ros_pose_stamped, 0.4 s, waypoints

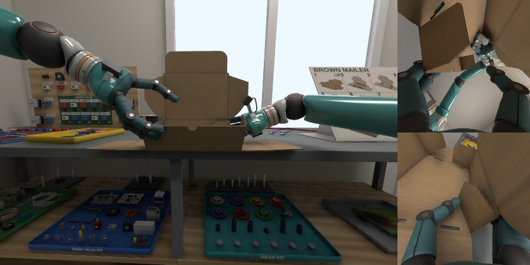R 634 -34 820, 6 92 -38, 94 7 33, 25, tips 0 -15 144, 12 32 148, -12 23 147. L 511 90 894, 22 -84 -50, 72 -21 66, 90, tips 0 52 146, 12 -58 146, -12 -52 147. Base. Head 2 8. Camera 178 3 896, 99 3 -14, 3 -100 0
right_pose: {position: {x: 0.6339, y: -0.0337, z: 0.8202}, orientation: {x: -0.494, y: -0.667, z: -0.470, w: 0.300}}
right_gripper: {position: 0.0251}
right_thumb: {thumb_x: 0.0000, thumb_y: -0.0147, thumb_z: 0.1439}
right_index: {index_x: 0.0115, index_y: 0.0315, index_z: 0.1478}
right_middle: {middle_x: -0.0115, middle_y: 0.0233, middle_z: 0.1472}
left_pose: {position: {x: 0.5113, y: 0.0905, z: 0.8942}, orientation: {x: 0.769, y: 0.398, z: -0.111, w: 0.487}}
left_gripper: {position: 0.0902}
left_thumb: {thumb_x: 0.0000, thumb_y: 0.0520, thumb_z: 0.1458}
left_index: {index_x: 0.0115, index_y: -0.0584, index_z: 0.1457}
left_middle: {middle_x: -0.0115, middle_y: -0.0521, middle_z: 0.1466}
base: {forward: 0.0000, left: 0.0000, turn_left: 0.000}
head: {pan: 0.035, tilt: 0.140}

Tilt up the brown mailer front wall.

right_pose: {position: {x: 0.6344, y: -0.0349, z: 0.8066}, orientation: {x: -0.493, y: -0.675, z: -0.465, w: 0.291}}
right_gripper: {position: 0.0208}
right_thumb: {thumb_x: 0.0000, thumb_y: -0.0167, thumb_z: 0.1450}
right_index: {index_x: 0.0115, index_y: 0.0232, index_z: 0.1464}
right_middle: {middle_x: -0.0115, middle_y: 0.0179, middle_z: 0.1458}
left_pose: {position: {x: 0.5339, y: 0.0919, z: 0.8957}, orientation: {x: 0.759, y: 0.432, z: -0.125, w: 0.470}}
left_gripper: {position: 0.0746}
left_thumb: {thumb_x: 0.0000, thumb_y: 0.0519, thumb_z: 0.1458}
left_index: {index_x: 0.0115, index_y: -0.0444, index_z: 0.1467}
left_middle: {middle_x: -0.0115, middle_y: -0.0491, middle_z: 0.1466}
base: {forward: 0.0000, left: -0.0001, turn_left: 0.000}
head: {pan: 0.034, tilt: 0.139}
